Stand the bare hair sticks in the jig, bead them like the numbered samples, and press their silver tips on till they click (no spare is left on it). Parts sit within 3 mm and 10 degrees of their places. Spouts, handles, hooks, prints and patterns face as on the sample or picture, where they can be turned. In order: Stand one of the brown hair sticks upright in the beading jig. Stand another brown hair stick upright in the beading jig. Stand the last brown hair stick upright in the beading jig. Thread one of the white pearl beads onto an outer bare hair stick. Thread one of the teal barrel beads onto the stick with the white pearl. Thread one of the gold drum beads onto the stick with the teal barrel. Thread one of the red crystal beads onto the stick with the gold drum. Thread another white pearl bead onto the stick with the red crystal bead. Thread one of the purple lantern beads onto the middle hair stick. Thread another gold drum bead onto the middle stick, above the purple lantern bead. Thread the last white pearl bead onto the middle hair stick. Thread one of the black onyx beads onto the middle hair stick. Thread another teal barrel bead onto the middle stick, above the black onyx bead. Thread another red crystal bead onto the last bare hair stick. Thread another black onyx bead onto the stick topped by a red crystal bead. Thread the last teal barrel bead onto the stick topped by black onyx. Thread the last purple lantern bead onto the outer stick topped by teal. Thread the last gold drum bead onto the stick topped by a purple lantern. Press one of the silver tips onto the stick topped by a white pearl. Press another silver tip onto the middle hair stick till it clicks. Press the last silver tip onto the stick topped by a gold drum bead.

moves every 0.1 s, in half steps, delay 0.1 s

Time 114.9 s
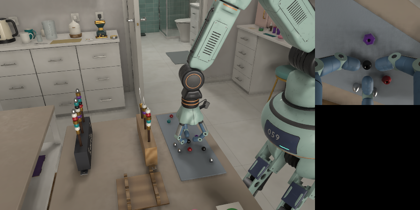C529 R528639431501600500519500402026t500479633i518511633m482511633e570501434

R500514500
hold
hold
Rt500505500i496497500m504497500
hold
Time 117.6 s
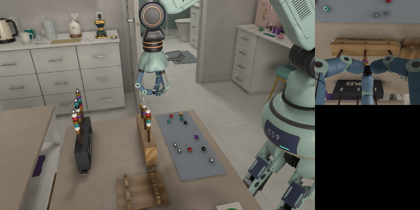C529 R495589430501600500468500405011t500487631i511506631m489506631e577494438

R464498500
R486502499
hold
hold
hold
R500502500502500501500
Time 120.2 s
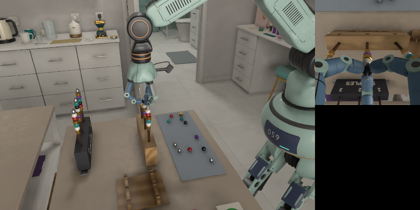C529 R489598429500600500467500406011t500487631i512506631m489506631e568502437

hold
R500500500i494496496
Rt500502499i497498498m503499499
R500502500t500499500i501500500m499500500
R500504500t500498500i502501500m498501500
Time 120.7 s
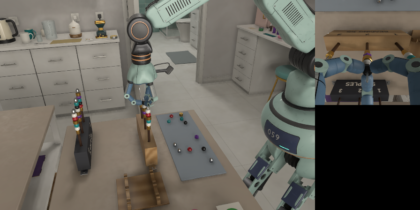C529 R489599429500600500467500406011t500486632i512506632m488506632e568502437

Rt500496500i504502500m496502500
R500498500t500494500i505503500m495503500
R500494500i504503500
R500482500i503502501m497502501
R503470502t500499501i501502501
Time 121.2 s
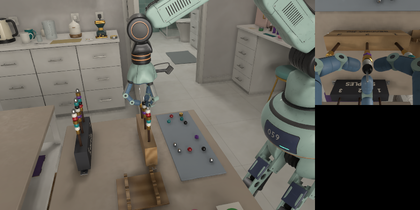C529 R489599429500600500467500406024t500480632i517509632m483509632e568502437

R509458515
R518454529
R533470555500506500500
R547494579500516500500
R553520591500524500500m500501500
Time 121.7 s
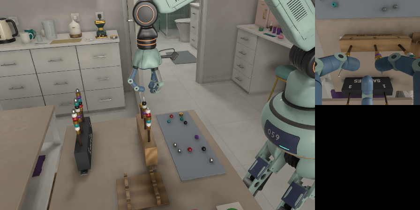C529 R494590438500600500464500407026t500479633i518511633m482510632e574496440

R553542591500530500500
R546572580501534498500
R537598566501538498500
R530614549501538498500
R523620539500532500500
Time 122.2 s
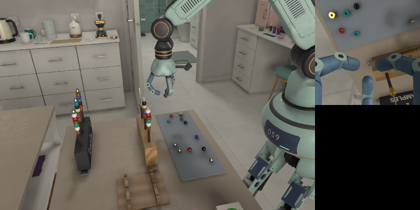C529 R507608460500600500436500423026t500479633i518511633m482511633e577493448

R518618529500524500500
R513602523502516501500
R507574513
R503546505
R502520501
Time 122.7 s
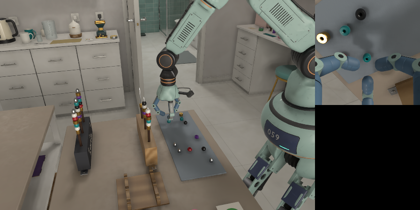C529 R511635466500600500425500434026t500479633i518511633m482511633e565504452

R501506498500500500500
hold
R500500500
R500502500
R502512501
R502522501
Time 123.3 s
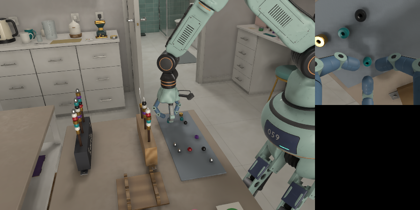C529 R511637466500600500425500434026t500479633i518511633m482511633e564506453

R500524500
R500520500
R500514500
R500506500
hold
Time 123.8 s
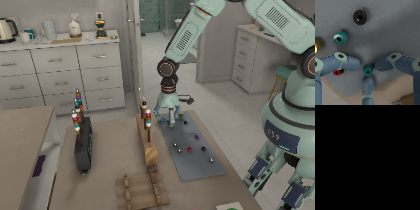C529 R511642466500600500425500434026t500479633i518511633m482511633e561509453

hold
Rt500505500i496497500m504497500
hold
Ri496497500m504497500
Rt500504500i496498500m504498500
Ri496498500m504498500
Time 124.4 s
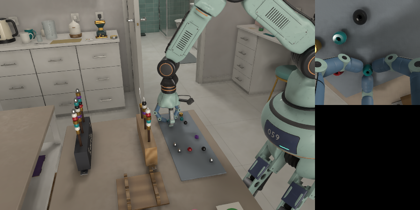C529 R511642466500600500425500434016t500484632i514508632m486508632e561509453

Rt500503500i496498500m504498500
Rt500499500i499500500m501500500
Rt500501499i497498498m503498498
Rt500504497i494497495m506497495
Rt500505497i493496495m507496495
R500496500t500505497
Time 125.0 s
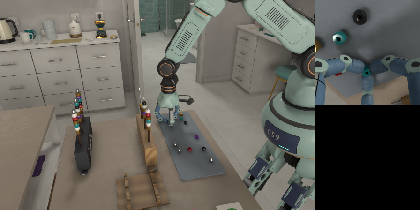C529 R511642466500600500425500434010t500486632i511506631m489506632e561509453

R501486498
R498470496
R493450492
R490428484501494498500
R486410473501484498500
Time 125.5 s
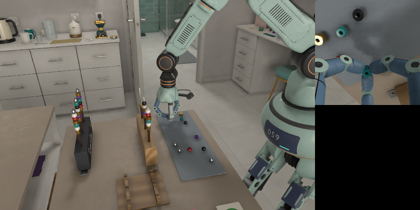C529 R510634465500600500425500434010t500487631i511506631m489506631e564505452

R479398465500474500500
R476390463498466499500
R474388456498462499500
R469390449500460500500
R462406439501464498500
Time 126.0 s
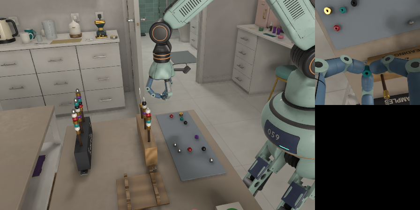C529 R504604455500600500447500415010t500487631i511506631m489506631e575495447

R455424425500468497500
R450448419498476499500
R450470419500488500500
R458486431500496500500
R472496452
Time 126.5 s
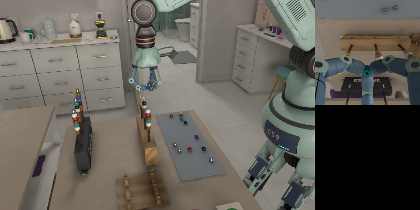C529 R491588434501600501467501406010t500487631i511506631m489506631e574497440

R484500475
R495502491
hold
R500500500
hold
R500502500499500502500
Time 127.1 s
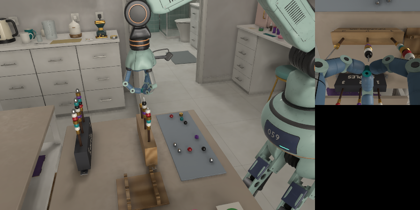C529 R488588429501600501467501406010t500487631i511506631m489506631e570500437

R502504497
R502506497499500502500
R501510498
R500510500
R500510500m506495496
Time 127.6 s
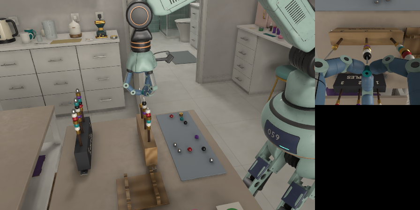C529 R489590429500600500467500406010t500487631i511506631m489506631e571499437

R500510500
R500512500
R500512500
R501510498
R500510500
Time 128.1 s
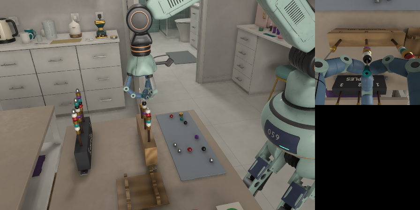C529 R489593429500600500467500406010t500487631i511506631m489506632e570500437

R499508502
R499506504
R499506504
R500506503
R500506500
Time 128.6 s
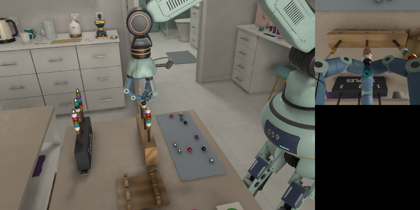C529 R488595429500600500467500406010t500487631i511506631m489506632e569501437

R500506500i495496497
R500506500
R500504500
hold
hold
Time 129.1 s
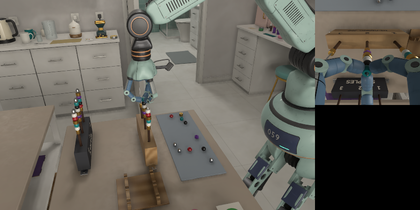C529 R489596429500600500467500406010t500487631i511505632m489506632e569501437

R500502500t500503498i496497497m505497497
Rt500501499i498499499m502499499
R500502500t500499500i501501500m499500500
R500502500t500497500i503502500m497502500
R500500500t500495500i504503500m496502500
R500494500t500493500i506504500m494504500
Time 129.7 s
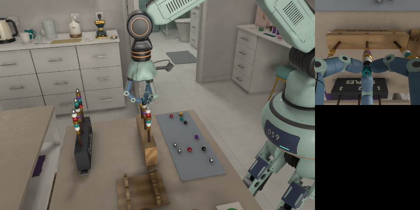C529 R489597429500600500467500406015t500484632i513507632m487507632e569501437

R500482503t500496501
R504472508i503502501
R514468527
R527470550
R543484578500502500500
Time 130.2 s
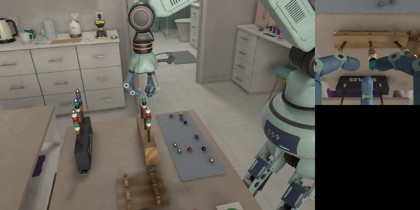C529 R491591434500600500467500406026t500479633i518510633m482510632e571499438

R554504599500506500500
R558526610501508498500
R556544606501510498500
R550572591501512498500
R541596576501512498500
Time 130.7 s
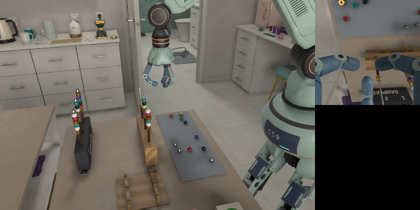C529 R505597460500600499461499408026t500479633i518510633m482510632e580491447

R533612562501512498500
R525618548500510500500
R520616539500508500500
R516606531
R510576516502502501500
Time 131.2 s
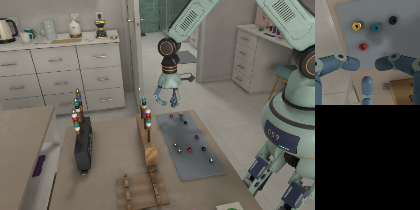C529 R514628475501600499452499412026t500479633i518510633m482510632e570500456

R505548507
R502520501
hold
hold
R500512500501500498500
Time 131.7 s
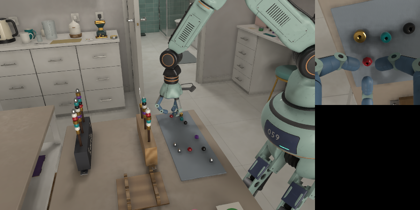C529 R515637476500600499452499412026t500479633i518510633m482510632e565505458

R500524500
R500524500
R500520500
R500512500
R500506500
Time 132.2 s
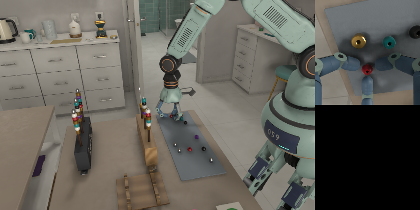C529 R515642476501600500452500412026t500479633i518510633m482510632e562508459

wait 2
Rt500506500i496498500m504498500
hold
Ri496498500
Rt500503501i496498501m504498501
Rt500503501i496498501
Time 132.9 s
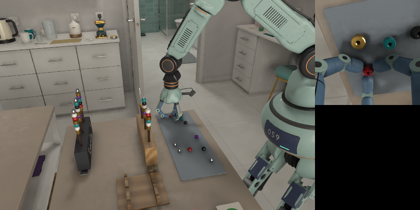C529 R515642476501600500452500412017t500485632i515508632m485509632e562509459

Rt500501500i500500501m504498500
R500504500i498499498m502499498
Rt500502497i495497496m505497496
Rt500505496i492495494m507496494
Ri492496495m507496496
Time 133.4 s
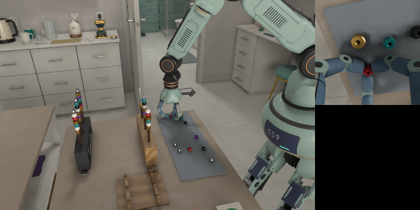C529 R515642476501600500452500412014t500486632i513507632m487507632e562509459

R500496500
R500484500t500504498m506497497
R495464496i493496496
R489442488
R479420478500496500500
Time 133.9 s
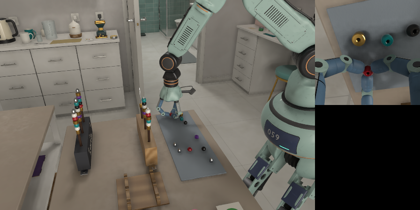C529 R514638476501600500452500412012t500487631i513507631m487507632e564506458

R466402465500492500500
R460392458500488500500
R454386455500486500500
R450388450500486500500
R442396444500486500500
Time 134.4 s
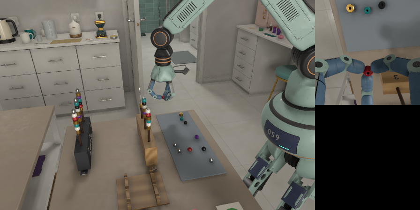C529 R505611467500600500459500409012t500486631i513507632m487507632e573497451

R436410436500488500500
R431430432498494499500
R439454441498498499500
R457480461
R477492477
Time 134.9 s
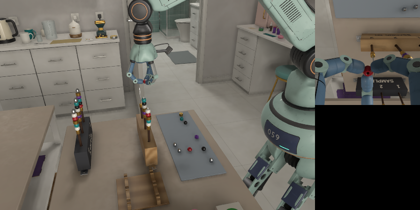C529 R488589451501600500467501406012t500486631i513507632m488507632e570499445

R492498491
hold
hold
hold
hold
R494504501
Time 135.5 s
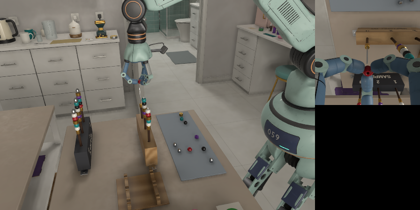C529 R485588448501600500467500406012t500486631i513507632m488507632e568501445

R492506501
R494510501
R499512502
R500510500499498502500
R500510500
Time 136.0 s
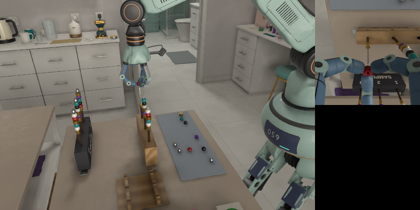C529 R484590448501600500467500406012t500486631i513507632m488507632e567502445

R500510500500500500500
R500512500
R500512500
R500510500
hold
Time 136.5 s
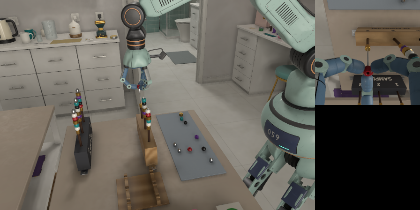C529 R484593448500600500467500405012t500486631i513507632m488507632e566503445

hold
hold
R503516500
R507534501500502500500
R506554499
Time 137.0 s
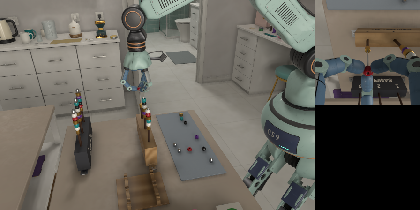C529 R484596448500600500467500406012t500486631i513507632m488507632e566503445

R501564498
R500552500
R500530500
R502514501
R500504500
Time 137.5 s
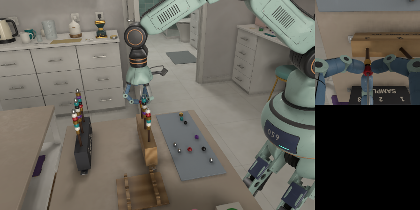C529 R485608448501600500467500406012t500486631i513507632m488507632e563507445

hold
hold
R500500500t500503499i495496497m505498497
R500502500t500501499i498499499m502499499
Rt500499500i501501500m499500500
R500502500t500497500i502502500m497502500
